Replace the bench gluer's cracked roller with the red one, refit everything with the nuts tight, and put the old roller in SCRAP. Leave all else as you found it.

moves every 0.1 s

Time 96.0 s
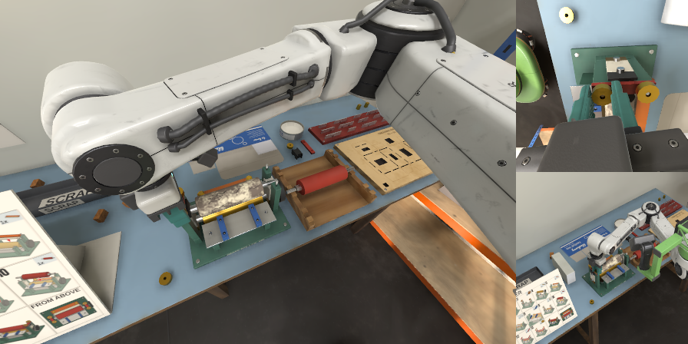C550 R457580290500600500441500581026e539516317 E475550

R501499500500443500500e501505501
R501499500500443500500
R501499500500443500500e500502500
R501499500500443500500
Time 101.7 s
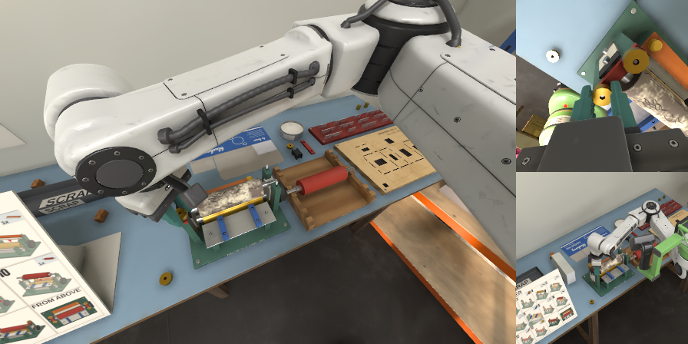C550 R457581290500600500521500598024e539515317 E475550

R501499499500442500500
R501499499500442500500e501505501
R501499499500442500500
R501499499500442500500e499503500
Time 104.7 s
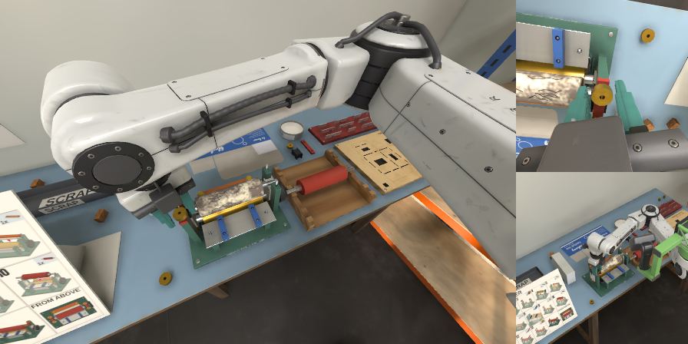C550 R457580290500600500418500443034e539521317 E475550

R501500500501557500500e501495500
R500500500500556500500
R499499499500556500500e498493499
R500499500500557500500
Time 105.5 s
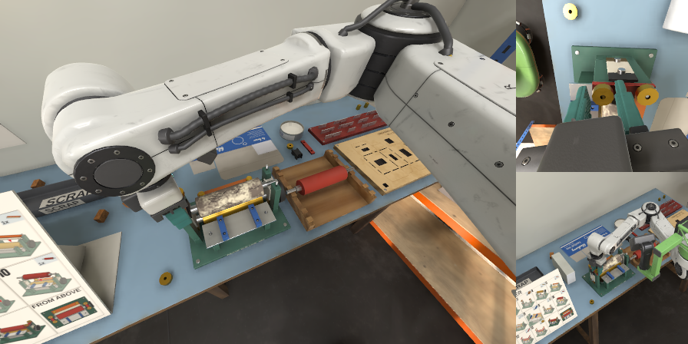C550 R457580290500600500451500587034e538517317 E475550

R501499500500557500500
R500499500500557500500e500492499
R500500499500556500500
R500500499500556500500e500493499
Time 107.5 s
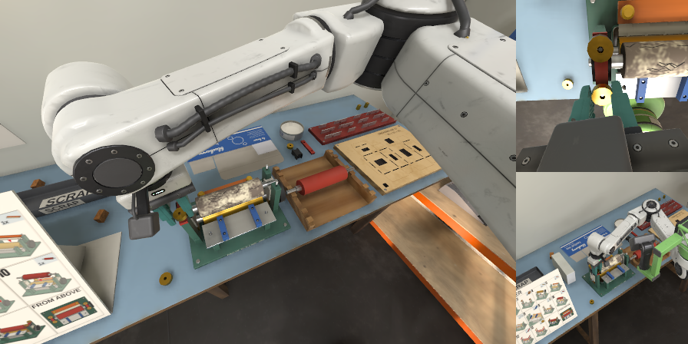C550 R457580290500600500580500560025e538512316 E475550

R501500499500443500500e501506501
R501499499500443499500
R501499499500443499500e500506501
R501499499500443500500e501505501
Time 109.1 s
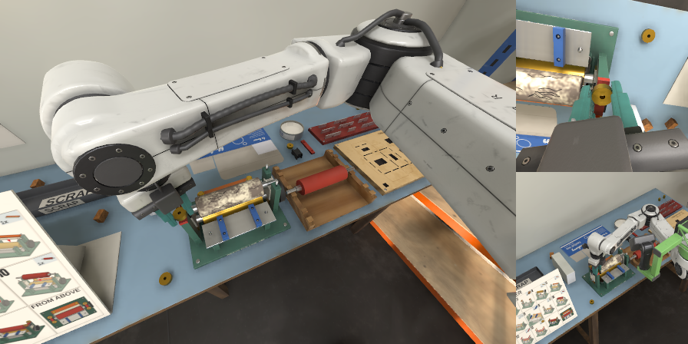C550 R457580290499600500433500426025e539521317 E475550

R501499499500443499510e499503500
R501499499500443500509
R501499499500447500500e500501500
R501499499500466499500
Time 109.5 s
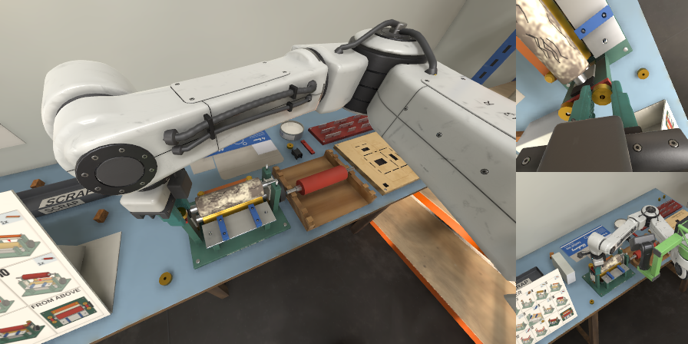C550 R457580290499600500508500400028e539523318 E475550

hold
hold
hold
R500500500500500500500
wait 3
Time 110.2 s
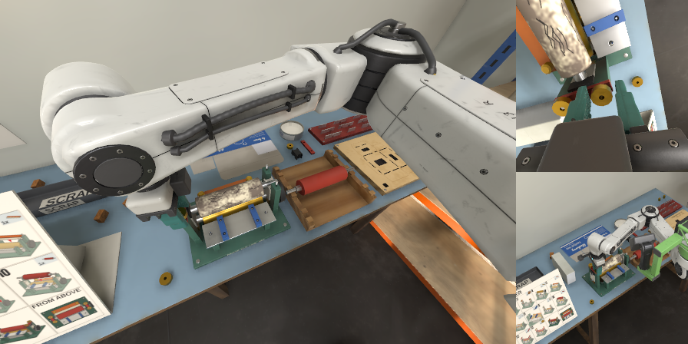C550 R457580290500600500519500402034e538523318 E475550

R500499500500523500500
R500499500500546500500e501496500
R500500500500556500500
R500500500500557500500
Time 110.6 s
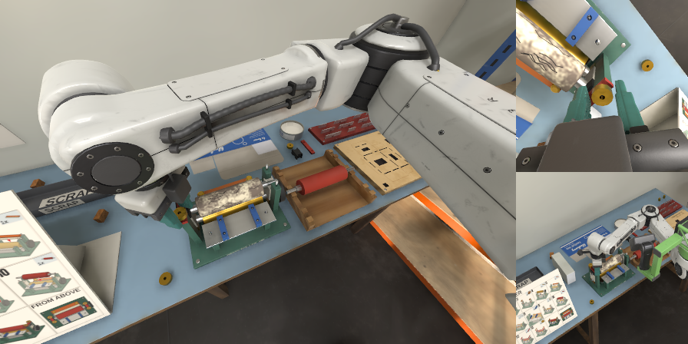C550 R457580290500600500467500406034e538521317 E475550

R500500500500557500500e501495500
R500499500500556500500
R500499500500556500500
R500500500500557500500e501496500
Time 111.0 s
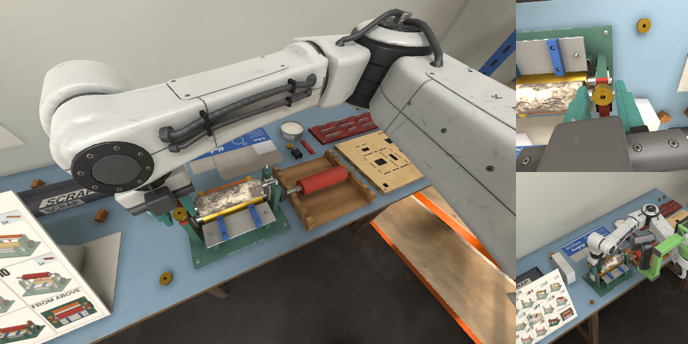C550 R457580290500600500408500461034e538520317 E475550

R500500500500557500500
R500500500501556500500e499492499
R500500500500556500500
R500499499500557500500
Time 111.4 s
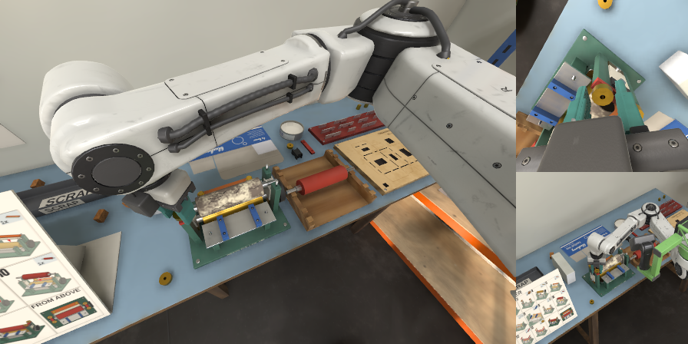C550 R457580290500600500409500542034e539518317 E475550

R500499500500557500500e501495500
R500499500500556500500
R501499500500556500500e500493499
R501500500500557500500
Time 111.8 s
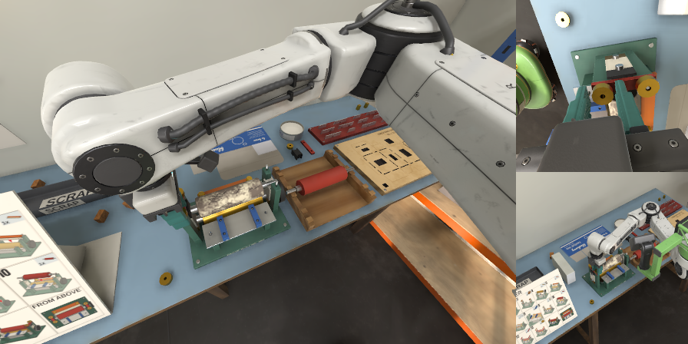C550 R457580290500600500470500595034e539516317 E475550

R500500500500557500500e500493499
R500500500500557500500
R500499499500556500500e499493499
R500499499500556500500
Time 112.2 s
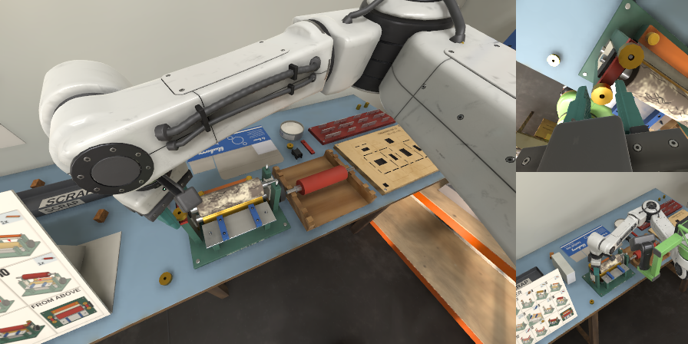C550 R457580290500600500550500586034e538513317 E475550

R500500500500557500500e500493499
R500500500500557500500
R500499500500556500500e499491498
R500499500500556500500
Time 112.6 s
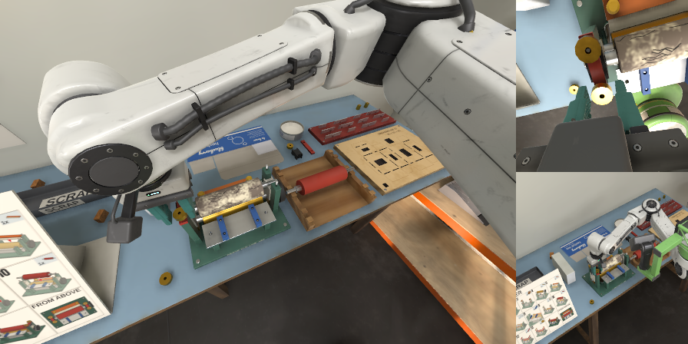C550 R457580290500600500598500521034e538510316 E475550

R500500500500557500500
R500500500500553501466e499492498
R500500500500535501500
R501499500500511500500
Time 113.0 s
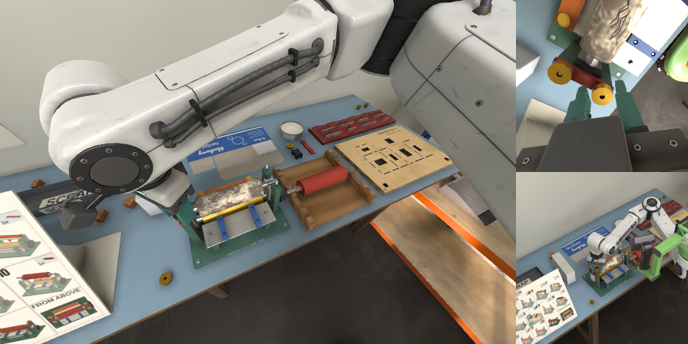C550 R457580290500600500588500453034e538507316 E475550

R500500499500480500500
R500499499500456500500
R501500499500445500500e499507501
R501500500500443500500
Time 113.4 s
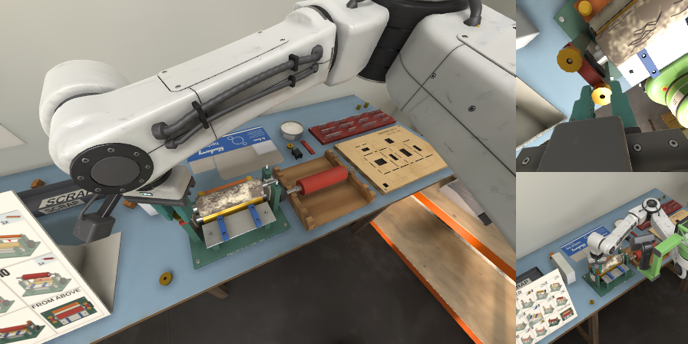C550 R457580290500600500600500500024e538510316 E475550

R501500499500443500500
R501500499500443500500e500506501
R501500499500443500500
R501500499500443500500
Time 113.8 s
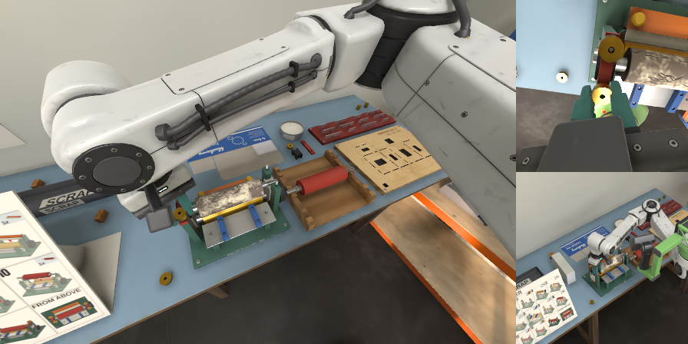C550 R457580290500600500567500574024e539513317 E475550

R501500499500443500500e501506501
R501500499500443500500
R501500499501443500500e499503500
R501500499501443500500
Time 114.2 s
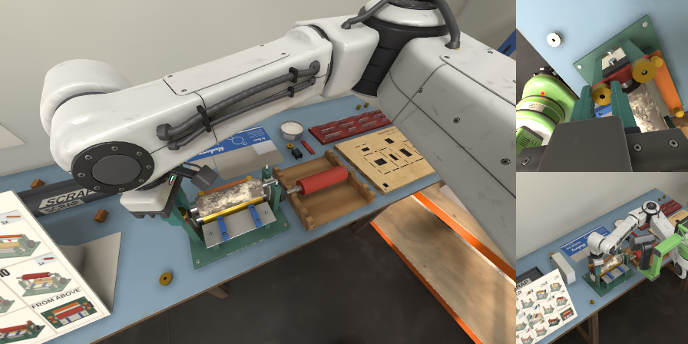C550 R457580290500600500490500599024e539515317 E475550

R501500499500442500500
R501499499500442500500e501506501
R501499499500443500500
R501499499500443500500e499503500
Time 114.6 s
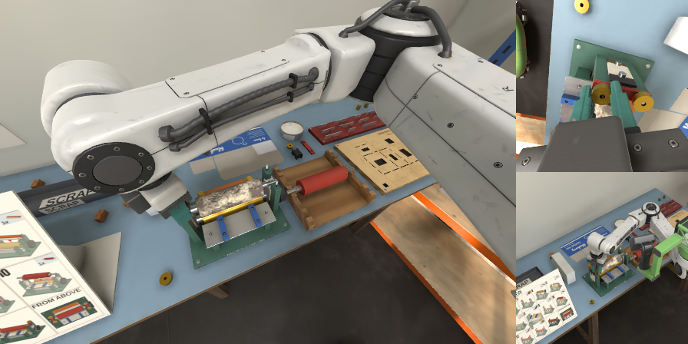C550 R457580290500600500419500559024e539518317 E475550

R501499499500443500500
R501499499500443500500e499504500
R501499499500443500500
R501499499500443500500e499504500
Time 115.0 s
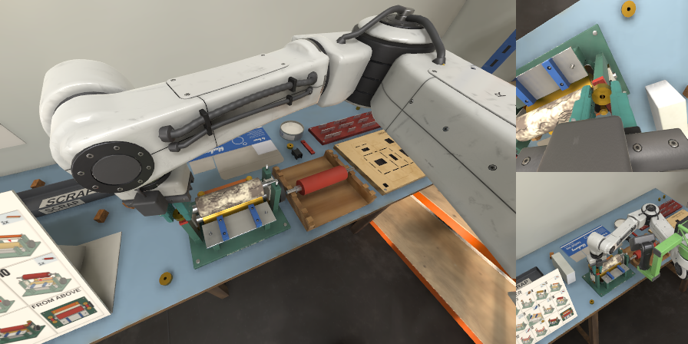C550 R457580290500600500402500479024e539520317 E475550

R501499499500443500500
R501499499500443500500e500501500
R501498499500443500500
R501498499500443500500
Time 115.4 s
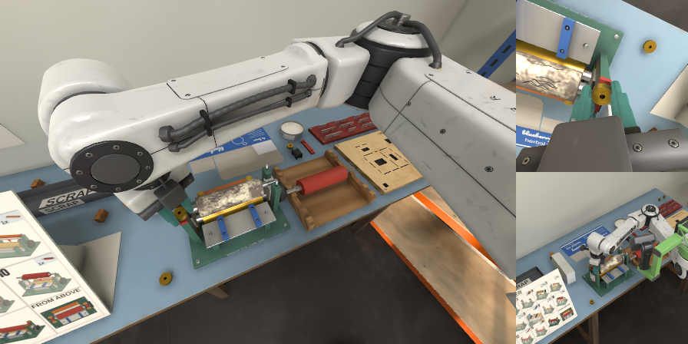C550 R457579290500600500450500414024e538521317 E475550

R500498500500443500500e499504500
R500498500500447500500
R501498500500467500500
R501499500500487500500
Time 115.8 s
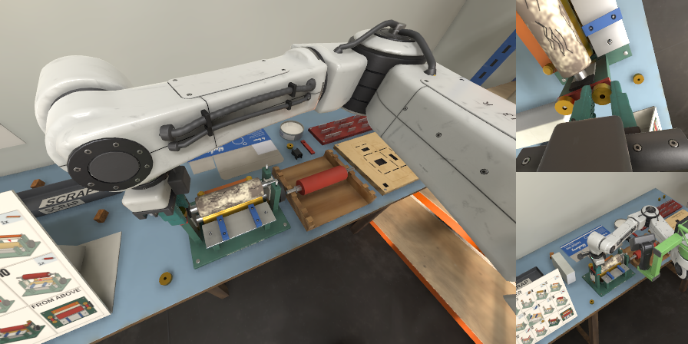C550 R457579290500600500517500401024e539523318 E475550

hold
hold
R500492499500502500500
R500484499500505500500e499487499
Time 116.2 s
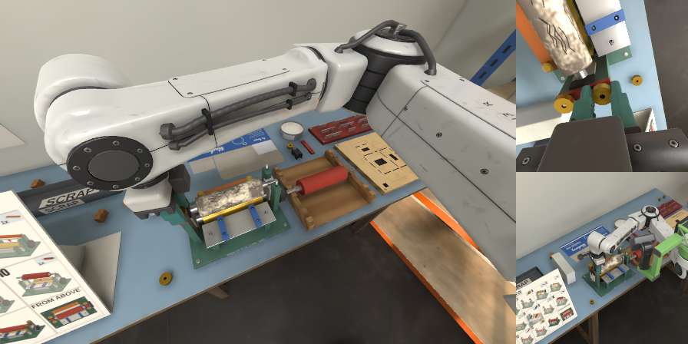C550 R457578290500600500519500402024e539523317 E475550

R499479498500509500500e497483498
R497478497500514500500e496485498
R494479493500522500500e492485497
R490482489500531500500e488483496
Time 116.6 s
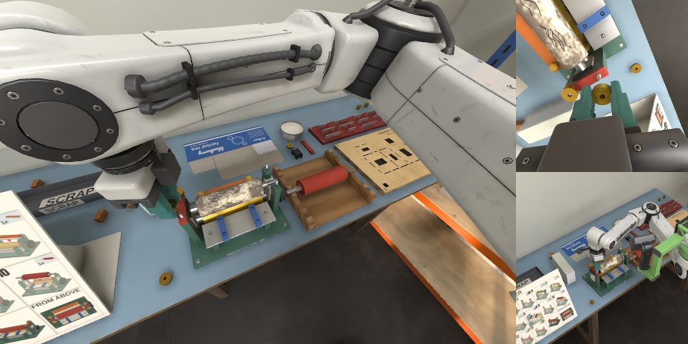C550 R455569289500600500497500400024e537516317 E475550

R485495482500540500500e480487494
R480508477500547500500e474493493
R480519476500550500500e473501493
R481525478500552500500e476505494
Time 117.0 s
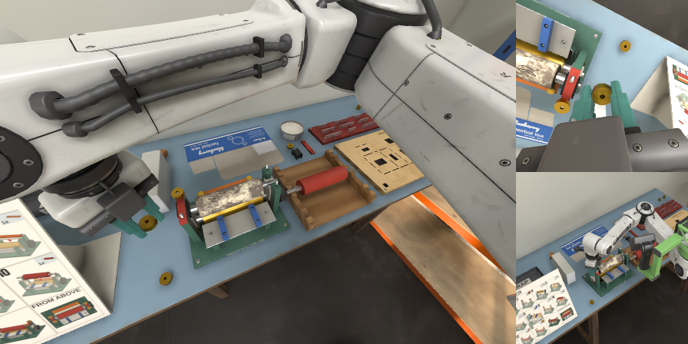C550 R448571280500600500437500422024e527513314 E475550

R483529480500553501500
R484531481500553501500
R485532483500552500500e480514494
R486533484500552500500e480514493
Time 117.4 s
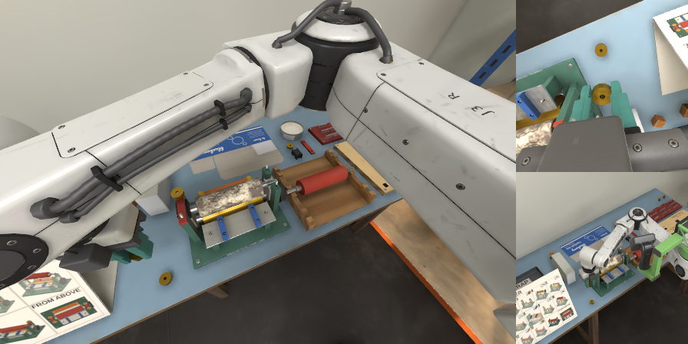C550 R441584272500600500401500488024e517518311 E475550

R487533485500553500500e481517493
R488534486500553501500e484522494
R489535487500552501500e484523494
R491534488500550500500
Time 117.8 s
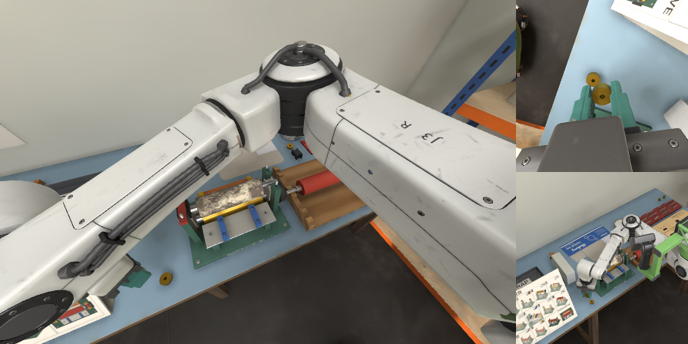C550 R435600266500600500420500561024e509527308 E475550

R493530491500542500500
R495525495500532500500
R497522497500521500500
R499519498500512500500e497512497
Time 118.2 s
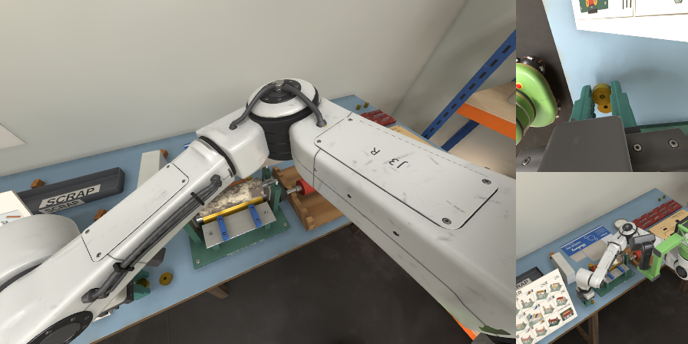C550 R433611263500600500459500591024e506536306 E475550

R500516499e498507498
R500512499500502501512
R500507499
hold
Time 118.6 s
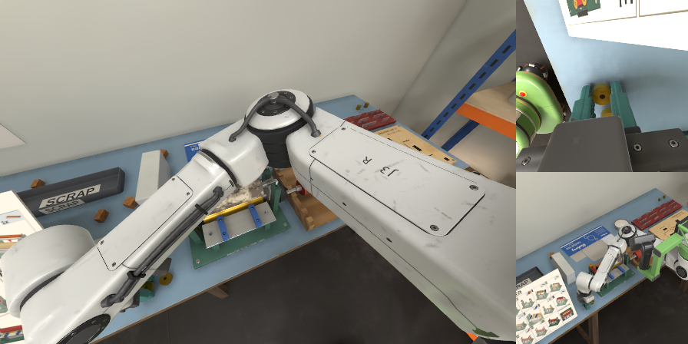C550 R433617263500600500463500593024e506539306 E475550

R500500500
hold
hold
hold
hold
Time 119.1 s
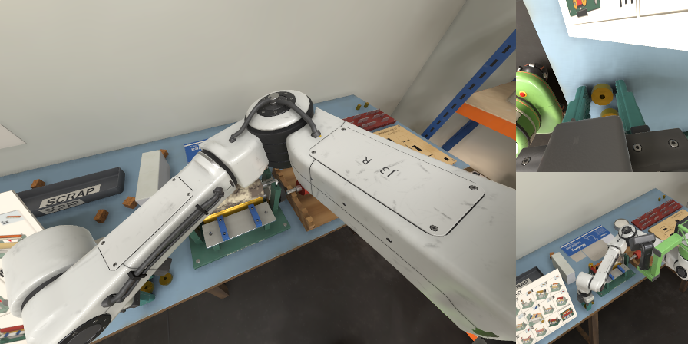C550 R433617263500600500463500593036e506539306 E475550

R500491500500501500500
R500481500500503500500
R501475501500508500500
R501473502500516500500
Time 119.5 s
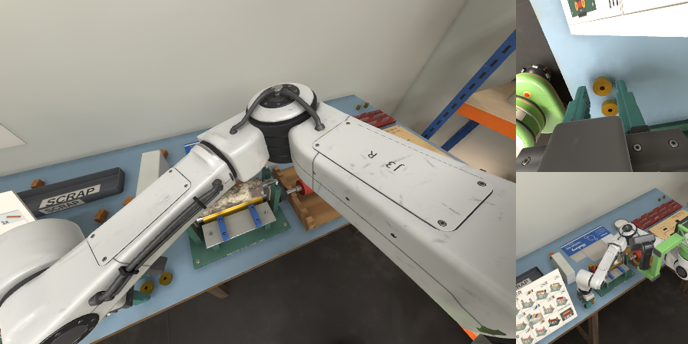C550 R433610263500600500469500595036e506536306 E475550

R502467505500531500500e503481503
R504461509500544499500e506476505
R506458514500551500500
R509459518500555500500
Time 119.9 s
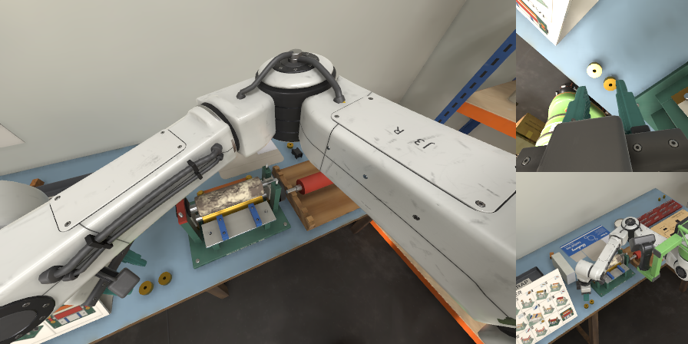C550 R435594267500600500526500597036e510526309 E475550

R511460523500556500500e520477509
R512465527499556499500e520477508
R514469531500557500500e523479508
R516474534500557500500e527481508
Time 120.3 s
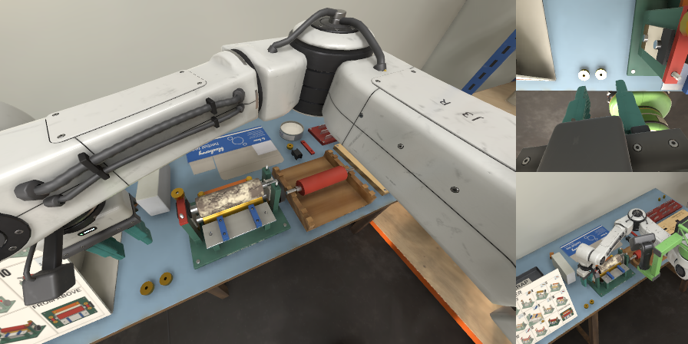C550 R440580278500600500589500546036e519518312 E475550

R517479537500556500500e527482507
R517483539500555500500e527484506
R516491535500548500500e524490505
R514497530500540500500e520495504
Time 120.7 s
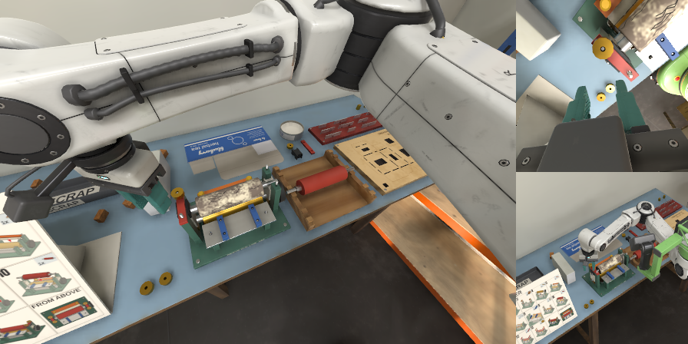C550 R447572294500600500595500470036e531512315 E475550

R511502524500530500500e515498503
R509506519500521500500
R506511513500513500500
R503515508500508500500
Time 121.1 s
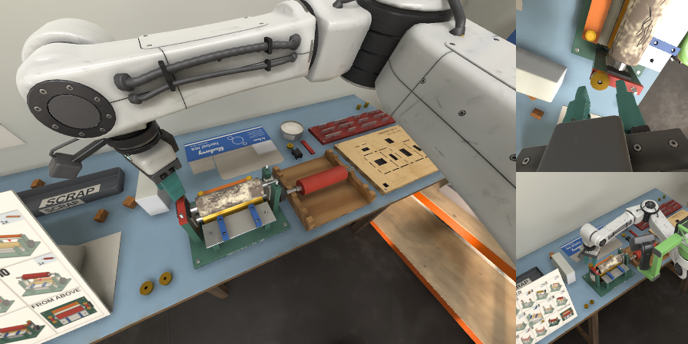C550 R451575302500600500579500439036e536512316 E475550

R502516504
R501514501500501500464
R500508499
hold
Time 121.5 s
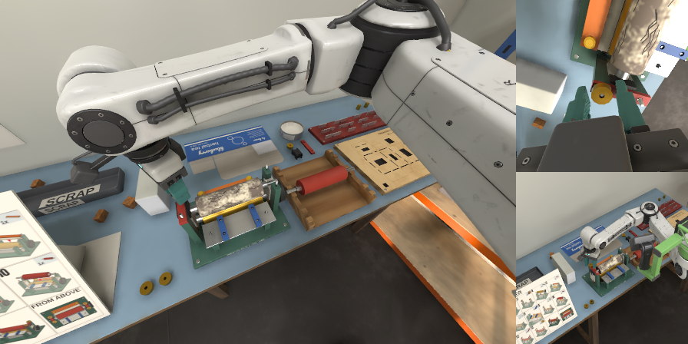C550 R451581303500600500577500436036e536516317 E475550

R500500500
hold
hold
hold
hold
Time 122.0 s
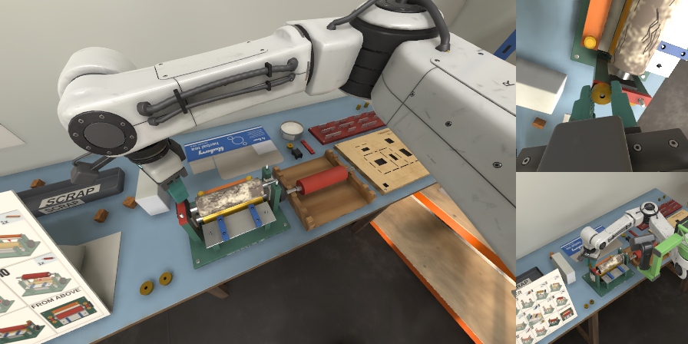C550 R451581303500600500577500436025e536516317 E475550

R501500500500477500500e500500500
R501500500500453500500
R501500500500443500500e501505501
R500500500500443500500
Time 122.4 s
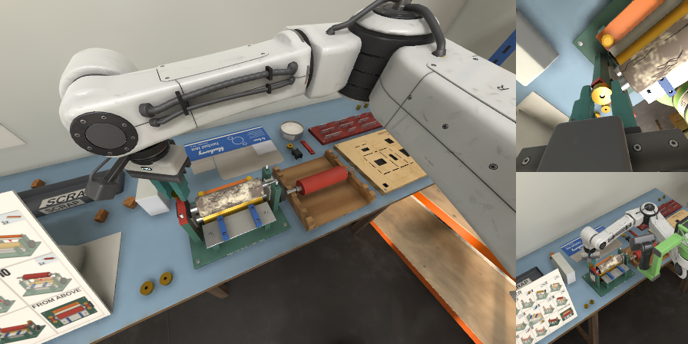C550 R451581303500600500600500495024e536517317 E475550

R500500500501443500500e499502500
R500500500501443500500
R500500500500444500500
R500500500500444500500e499503500
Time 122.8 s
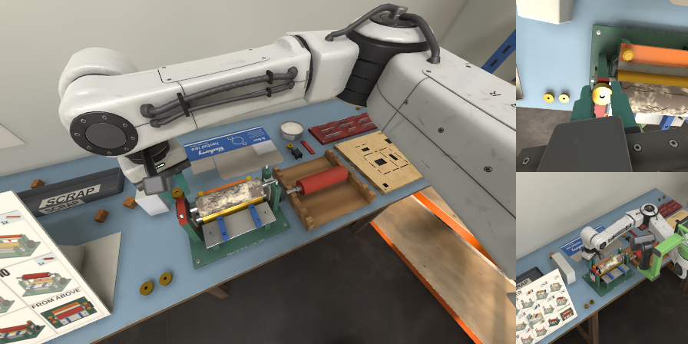C550 R451581303500600500571500571024e537519317 E475550

R500500500500443500500
R500500500500443500500
R500500500500443500500e499502500
R500500499500443500500
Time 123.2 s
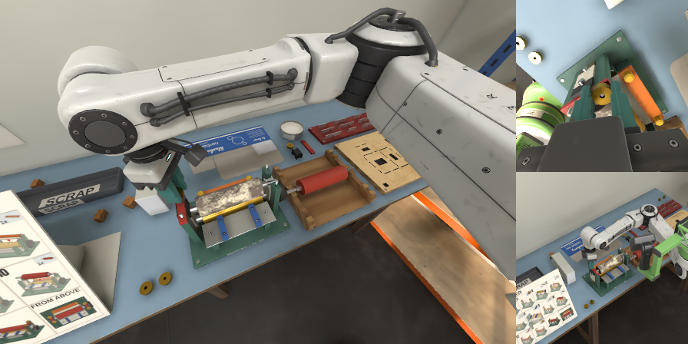C550 R452580303500600500495500600024e537520317 E475550

R500500499500443500500
R500500499500443500500e499502500
R500500499500443500500
R500500499500443500500
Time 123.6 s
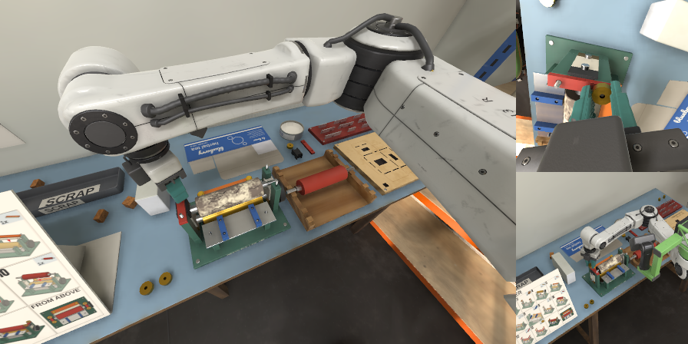C550 R452580303500600500423500563024e537521317 E475550

R500500499500443500500e499502500
R500500499500443500500
R500500499500443500500
R500500499500443500500e500501500
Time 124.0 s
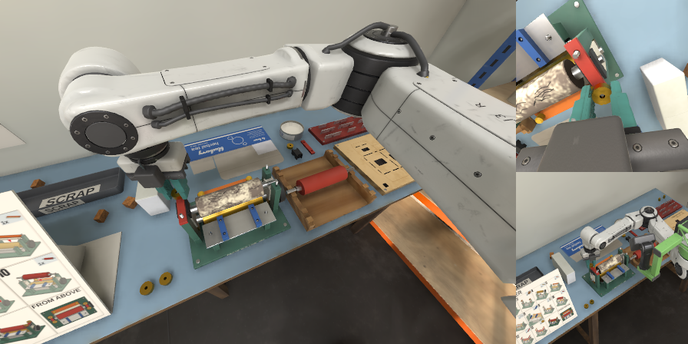C550 R451581303500600500401500485024e537523317 E475550

R500500499500443500500
R500500499500443500500
R500500499500443500500e499503500
R500500499500443500510
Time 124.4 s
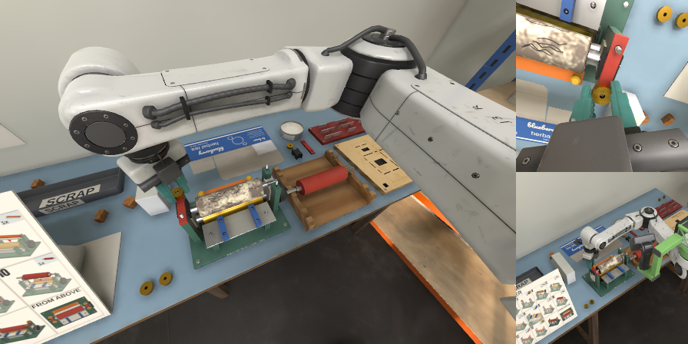C550 R451581303500600500445500417024e536525317 E475550

R500500499500443500500e500500500
R500500499500447500500
R501500499500466500500
hold
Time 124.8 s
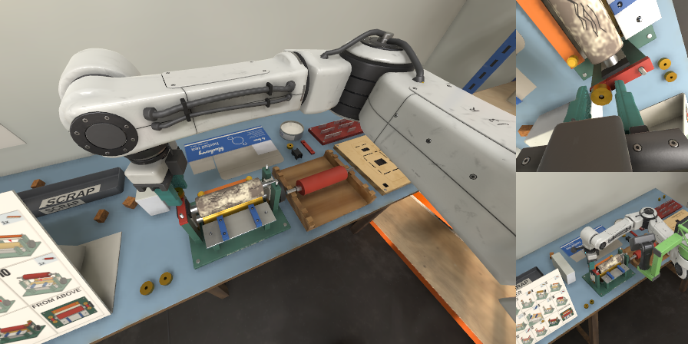C550 R451581303500600500503500400034e536525317 E475550

R500499500
hold
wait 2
R500499500500523500500
R500499500500546500500e501496500
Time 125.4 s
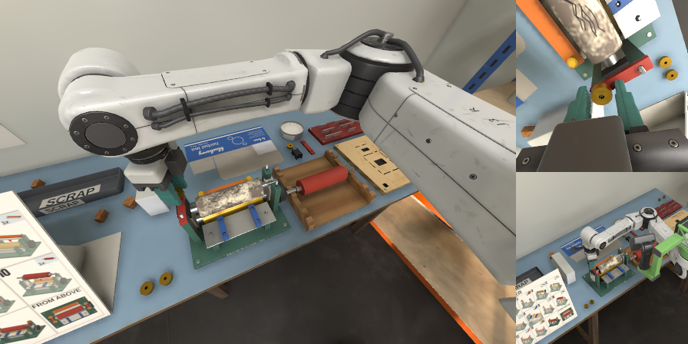C550 R451581303500600500490500400034e536525317 E475550

R500500500500555500500
R500500500500556500500
R500500500500557500500e500498500
R500499500500557500500
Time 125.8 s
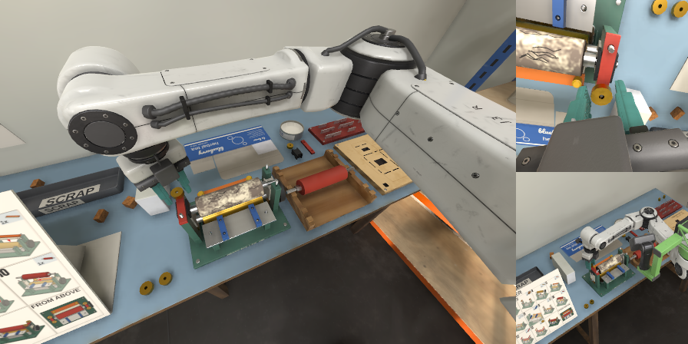C550 R451581303500600500421500439034e536524317 E475550

R501499500500556500500e501496500
R501500500500556500500
R500500500500557500500e500497500
R500500499500557500500
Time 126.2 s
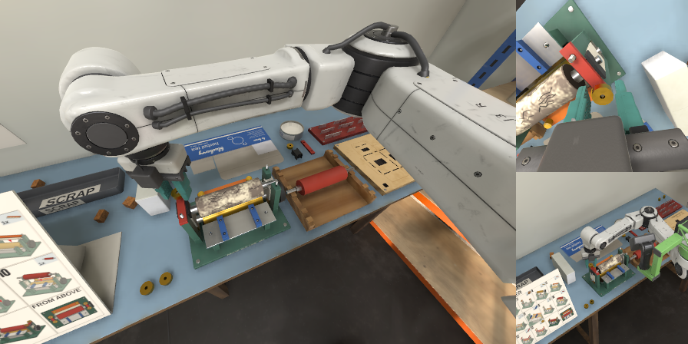C550 R451581303500600500402500518034e537524317 E475550

R500500499500556500500e498494499
R500500500500556500500
R500499500500557500500
R500498500500557500500e500496500
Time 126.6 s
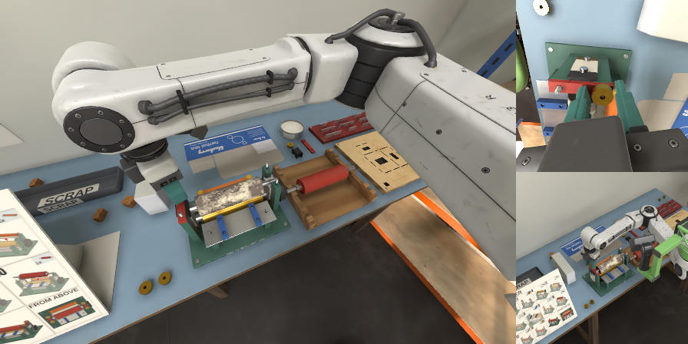C550 R451579303500600500447499585034e536521317 E475550

R500500500500556500500
R500500500500556500500e501495500
R501500500499557500500
R500499500500557500500e501496500
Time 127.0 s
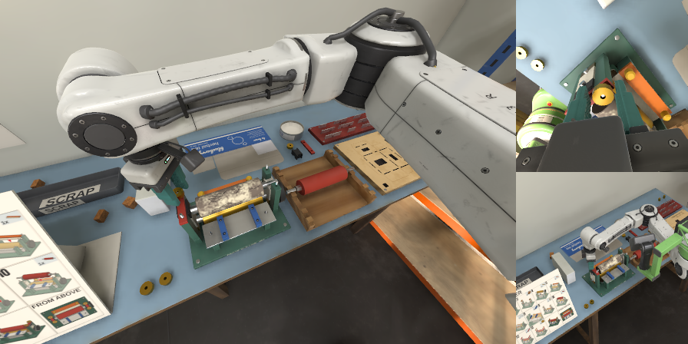C550 R451581303500600500527500596034e536520317 E475550

R500500500500556500500
R500500499500556500500e499493499
R500500500500557500500
R500499500500557500500
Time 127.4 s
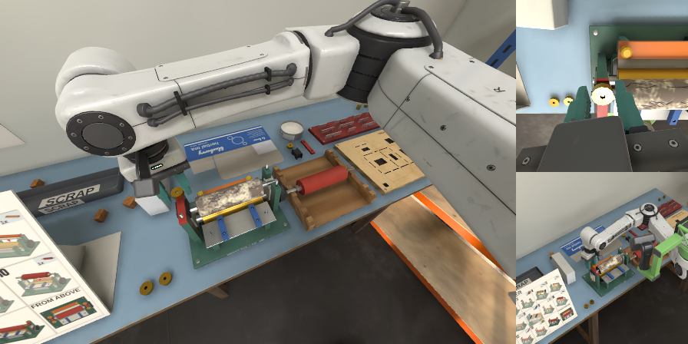C550 R451580303500600500589500545034e536518317 E475550

R500499500500556501500e502495500
R500499500500556500500
R500499500500556500500
R500500499500553500466e499494499
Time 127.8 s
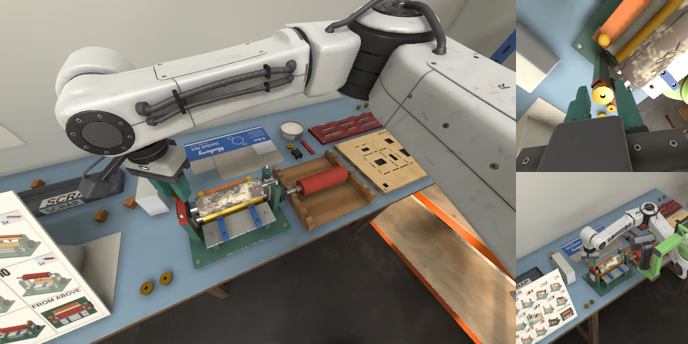C550 R451581303500600500594500465034e536517317 E475550

R501500500500535500500
R500500500500511500500
R500500500500480500500
R500499499500456500500
